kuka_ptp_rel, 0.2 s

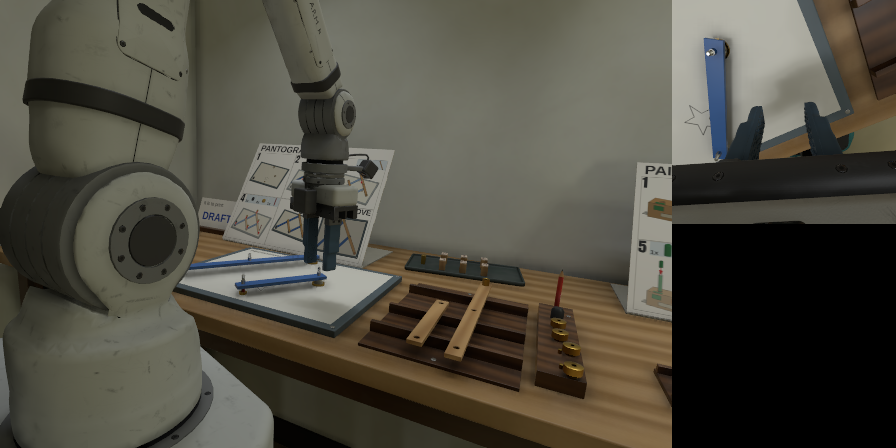R joints -17 6 136 1 38 19, 382 99 866, 0 1 -100, -5 -100 -1, 38. Torso joints 394. Camera -25 -360 1038, 68 71 -18, 73 -68 5

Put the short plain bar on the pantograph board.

PTP_REL {A1 8.71, A2 0.54, A3 -0.86, A4 0.09, A5 0.51, A6 -14.82}
